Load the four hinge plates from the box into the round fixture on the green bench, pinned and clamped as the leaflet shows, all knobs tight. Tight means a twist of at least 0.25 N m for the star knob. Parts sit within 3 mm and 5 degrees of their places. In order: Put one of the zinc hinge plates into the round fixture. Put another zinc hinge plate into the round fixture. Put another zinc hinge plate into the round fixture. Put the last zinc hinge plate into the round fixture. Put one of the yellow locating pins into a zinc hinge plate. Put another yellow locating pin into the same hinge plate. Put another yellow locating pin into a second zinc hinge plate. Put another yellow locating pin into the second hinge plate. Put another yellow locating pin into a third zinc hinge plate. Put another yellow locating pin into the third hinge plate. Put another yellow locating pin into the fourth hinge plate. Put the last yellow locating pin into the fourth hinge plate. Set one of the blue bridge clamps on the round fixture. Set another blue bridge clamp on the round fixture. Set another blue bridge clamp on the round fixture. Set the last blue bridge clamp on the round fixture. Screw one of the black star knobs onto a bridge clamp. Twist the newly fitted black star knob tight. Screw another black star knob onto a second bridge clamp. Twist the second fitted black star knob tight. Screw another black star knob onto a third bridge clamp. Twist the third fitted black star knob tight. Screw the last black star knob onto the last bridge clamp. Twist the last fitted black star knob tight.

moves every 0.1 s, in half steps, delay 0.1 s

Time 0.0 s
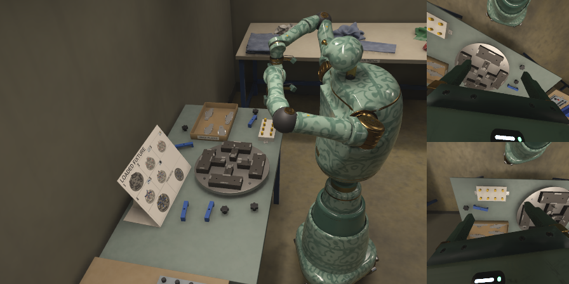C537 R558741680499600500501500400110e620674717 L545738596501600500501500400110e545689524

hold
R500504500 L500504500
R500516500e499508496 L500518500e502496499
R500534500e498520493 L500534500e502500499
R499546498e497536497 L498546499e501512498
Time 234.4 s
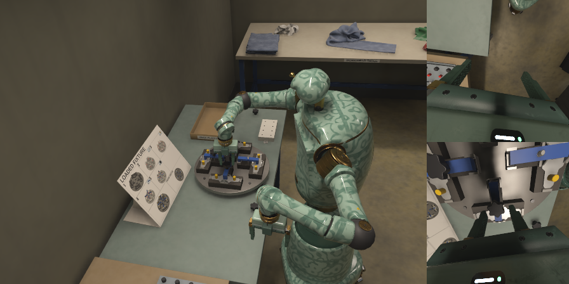C537 R488790587499600497599501490048e513746656 L524773457500600500594500467110e589737432

R553516413484444498500
R553526413482440497500
R555532414481438493500
R555538416482438491500
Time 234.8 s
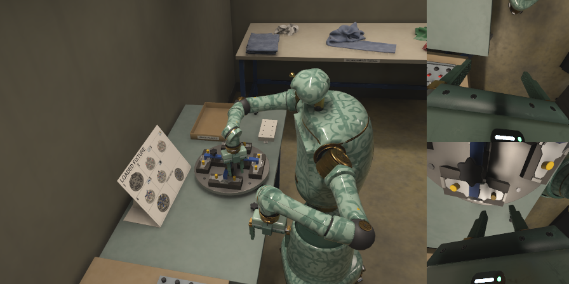C537 R499793569503599487596501530048e511750646 L524773457500600500594500467110e589737432

R554540418484438489500
R553540423486442490500
R551540427486448490500
R543536441490460491509
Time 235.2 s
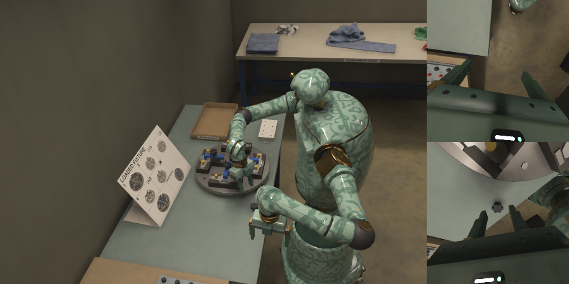C537 R510801551518597482573499569048e512757633 L523773457500600499594500467110e589737432

R527526462493474494500
R514516481497486497500
R506506493
hold
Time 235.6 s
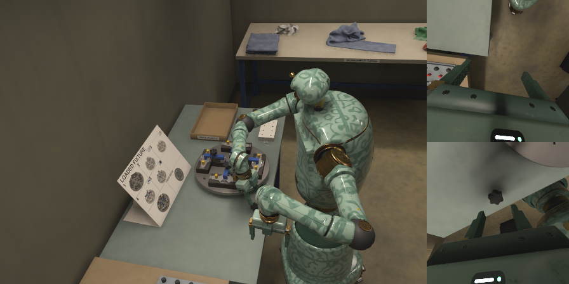C537 R517807542527595482556500583057e513760624 L523773457500600500594500467110e589737432

hold
R500500500
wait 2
R499504502503500505500
R499508502507498510500
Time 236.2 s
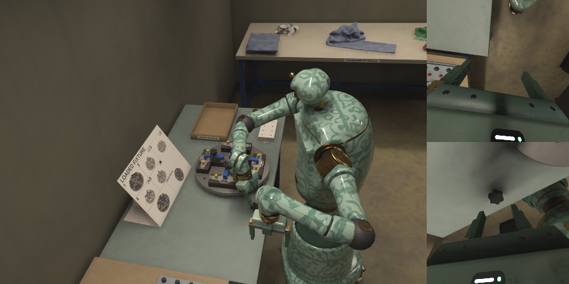C537 R517807542527595482556500583057e513760623 L524773457500600500594500467110e589737432

R498512501513498520500
R495516503516500525500
R495518503519500528500
R497520503519498528500
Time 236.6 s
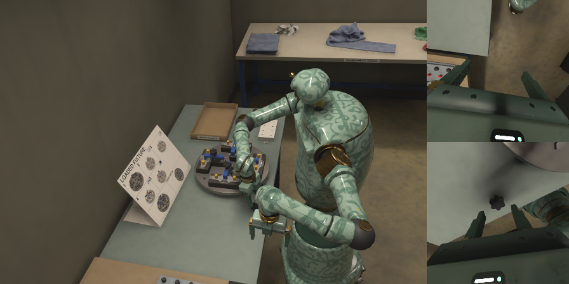C537 R516811542513599492555500583057e513757620 L524773457500600500594500467110e589737432

R499530502513498520500
R499536502506500510500
R499536502
R499528502
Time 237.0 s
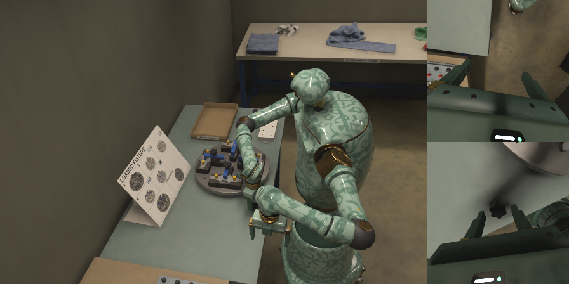C537 R515818543500600500555500584057e513756615 L524773457500600500594500467110e589737432

R502516501
R502504501500500500460
R502500501500500500460
R500498500500500500460
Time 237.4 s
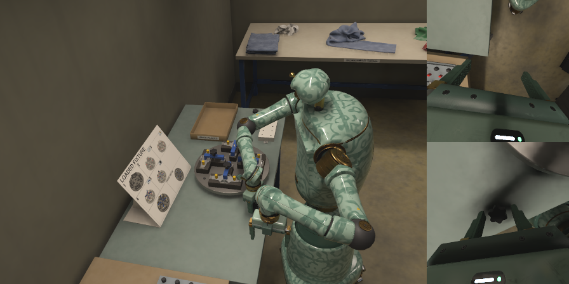C537 R515821543500600500555500584042e514758615 L524773457500600500594500467110e589737432

R500498500500500500465
R500496500500498500500
R500486506500488500500
R500474515500474500500
